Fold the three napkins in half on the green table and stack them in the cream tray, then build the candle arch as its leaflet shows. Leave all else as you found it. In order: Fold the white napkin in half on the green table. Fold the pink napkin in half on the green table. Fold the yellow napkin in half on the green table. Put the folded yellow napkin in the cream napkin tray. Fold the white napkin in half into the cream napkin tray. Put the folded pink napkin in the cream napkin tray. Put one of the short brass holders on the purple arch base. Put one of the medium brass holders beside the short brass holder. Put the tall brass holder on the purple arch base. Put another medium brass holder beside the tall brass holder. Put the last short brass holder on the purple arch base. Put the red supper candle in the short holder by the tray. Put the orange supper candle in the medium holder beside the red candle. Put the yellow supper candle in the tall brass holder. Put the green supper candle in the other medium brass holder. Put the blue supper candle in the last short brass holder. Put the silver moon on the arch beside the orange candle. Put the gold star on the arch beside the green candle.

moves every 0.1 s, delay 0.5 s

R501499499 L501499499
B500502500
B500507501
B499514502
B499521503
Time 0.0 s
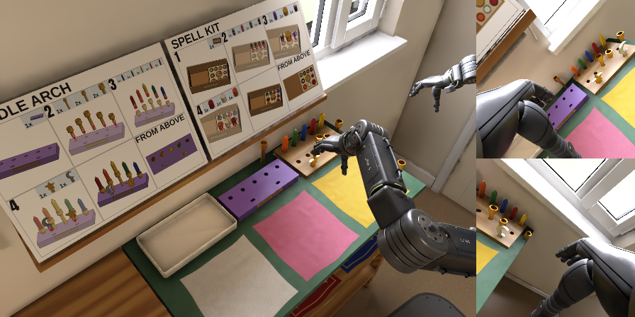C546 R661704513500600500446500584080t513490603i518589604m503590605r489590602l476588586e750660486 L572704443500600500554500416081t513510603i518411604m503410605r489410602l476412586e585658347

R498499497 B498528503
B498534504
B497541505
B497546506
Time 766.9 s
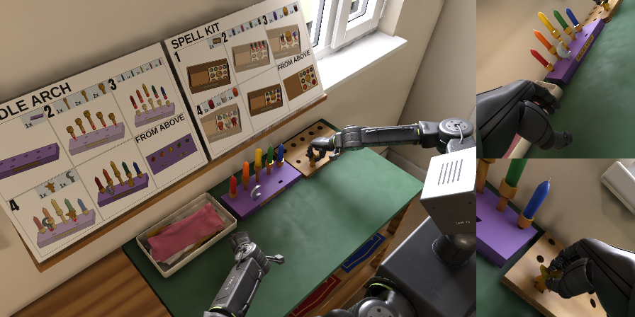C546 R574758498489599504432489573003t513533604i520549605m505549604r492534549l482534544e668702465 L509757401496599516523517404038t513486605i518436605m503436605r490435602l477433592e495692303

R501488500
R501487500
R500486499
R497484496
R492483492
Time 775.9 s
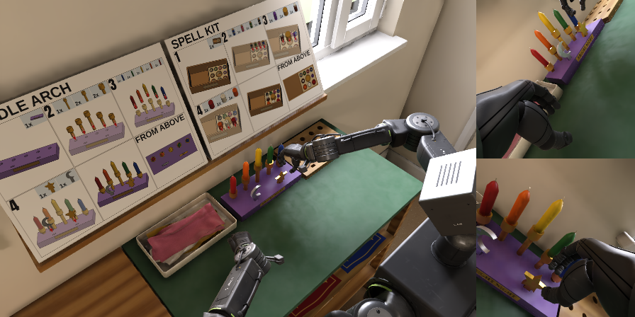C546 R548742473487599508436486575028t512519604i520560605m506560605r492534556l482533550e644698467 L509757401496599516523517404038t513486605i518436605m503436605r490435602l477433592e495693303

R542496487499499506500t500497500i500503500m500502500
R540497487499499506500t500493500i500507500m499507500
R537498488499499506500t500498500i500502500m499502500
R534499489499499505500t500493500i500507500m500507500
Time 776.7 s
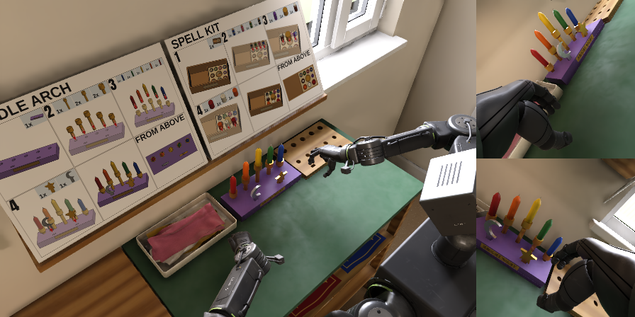C546 R571736465473596506437478574052t512507604i520572605m505572605r492534556l482533550e670698464 L509757401496599516523517404038t513486605i518436605m503436605r490435602l477433592e495693303

R501500500
hold
L501499499t500501500i500499500m500499500r500499500
L502495497t500503500i500497500m500497500r500497500l500498500
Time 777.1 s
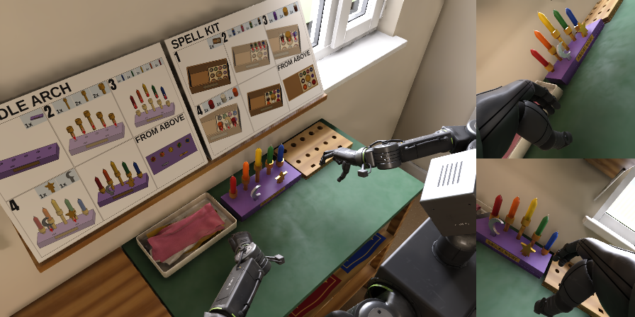C546 R580736462469595504437476574064t512501604i520578605m505578605r492534556l482533550e683699460 L509756401496599516523517404038t513486605i518436605m503436605r490435602l477433592e495693303

L504490495t500501500i500499500m500499500r500499500l500499500
L506484493t500505500i500495500m500495500r500495500l500495500
L508480491t500501500i500499500m500499500r500499500l499499500
L509477490t500506500i500494500m500494500r500494500l500495499
L510476489t500501500i500499500m500499500r500499500
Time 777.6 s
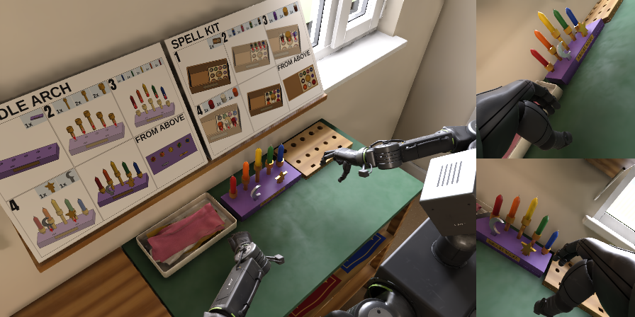C546 R580736462469595504437476574064t512501604i520578605m505578605r492534556l482533550e683699459 L509757401496599516523517404038t513486605i518436605m503435605r490435602l477433592e495693303

L510476489t500506500i500494500m500495500r500494500l500495499
L510476489t500502500i500499500m500499500r500499500l500499500
L509478490t500506500i500494500m500494500r500494500l500497499
L508480491t500508500i500492500m500492500r500492500l500494498
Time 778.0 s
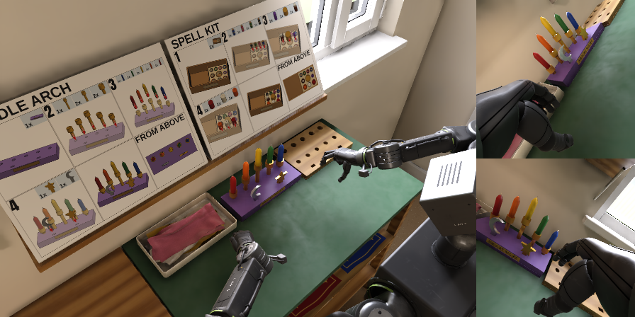C546 R580736462469595504437476574064t512501604i520578605m505578605r492534556l482533550e683698459 L510752399496599516523517404045t512489605i518432605m503431605r489431602l477429592e495692300

L506486493
L503492496
hold
hold
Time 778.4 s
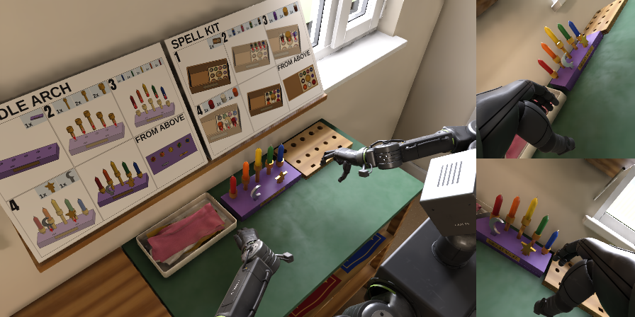C546 R580736462469595504437476574064t512501604i520578605m505578605r492534556l482533550e683699459 L513745395496599516523517404054t512494605i518427605m503428605r489427602l477425591e497690295

hold
hold
hold
hold
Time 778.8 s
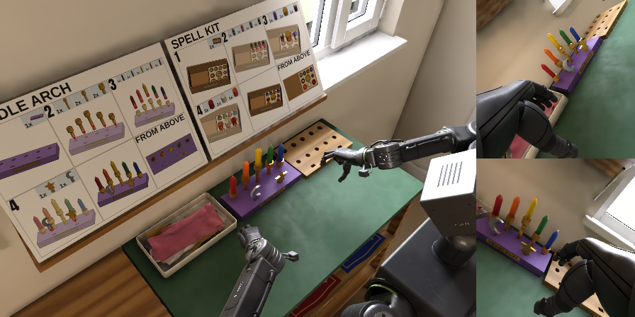C546 R580736462469595504437476574064t512501604i520578605m505578605r492534556l482533550e683699459 L515739393496599516523517404069t512502605i518419605m503420605r489419602l477419589e498690293

hold
hold
hold
hold
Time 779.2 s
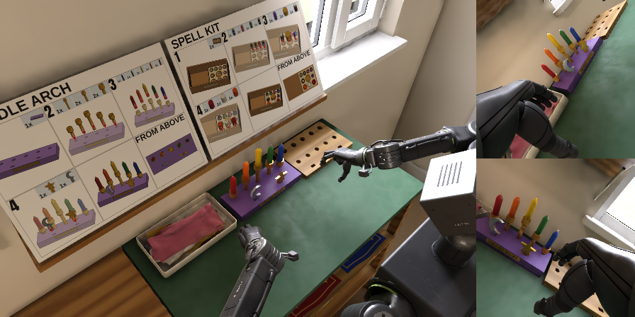C546 R580736462469595504437476574064t512501604i520578605m505578605r492534556l482533550e683699459 L515739393496599516523517404070t512502605i518419605m503420605r489419602l477419589e498690293

hold
hold
hold
hold
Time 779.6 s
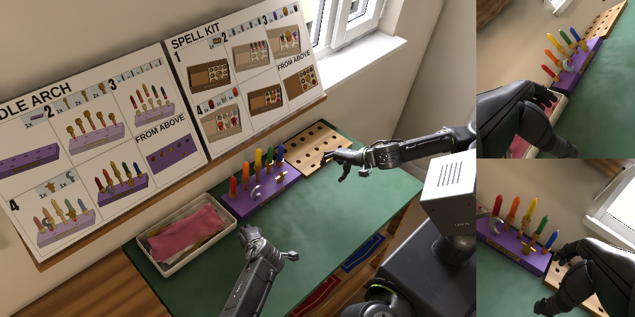C546 R580736462469595504437476574064t512501604i520578605m505578605r492534556l482533550e683699459 L515739393496599516523517404070t512502605i518419605m503420605r489419602l477419589e498690293

done
